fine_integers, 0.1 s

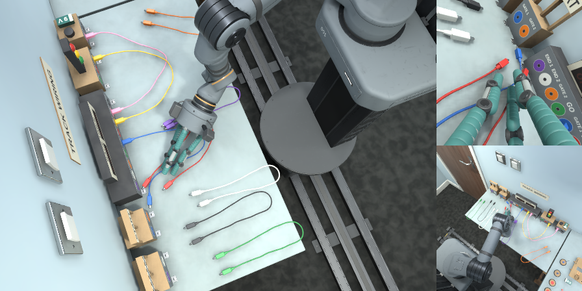R 623 90 22, 72 51 -47, 38 28 88, 22. Base. Camera 575 348 1078, -10 -25 -96, -93 37 0
62257,8965,2153,10703,20896,12511,2177,0,0,0

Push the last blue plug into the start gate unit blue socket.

63034,9386,1955,10476,21090,12624,2199,-6,0,-2
